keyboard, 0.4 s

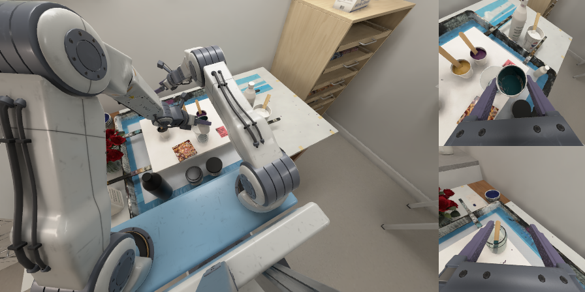R -341 512 692, -80 54 27, 32 0 95, 80. L -78 524 456, 45 74 50, 88 -27 -39, 59. Camera 814, 0 85 53, 100 0 0

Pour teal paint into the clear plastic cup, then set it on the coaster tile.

L> a57 f2 s18 i11 e10 j4 x1
